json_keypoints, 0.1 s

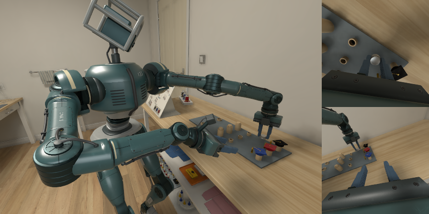R 511 144 165, 46 80 -39, 86 -51 -2, 49. L 546 522 52, 0 0 -100, 100 0 0, 27. Base. Camera 679 -321 484, -70 63 -34, 68 73 -5
{"right": {"points": [455.5, 48.1, 211.3, 481.3, 161.4, 165.8, 540.4, 126.7, 164.4]}, "left": {"points": [546.0, 521.6, 172.0, 569.2, 521.7, 51.9, 522.1, 521.5, 52.1]}, "base": [0.0, 0.0, 0.000]}

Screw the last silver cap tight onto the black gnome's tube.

{"right": {"points": [455.5, 48.2, 211.4, 481.2, 161.5, 165.8, 540.3, 126.8, 164.4]}, "left": {"points": [546.3, 521.7, 197.0, 564.0, 521.6, 76.9, 527.3, 521.5, 77.1]}}
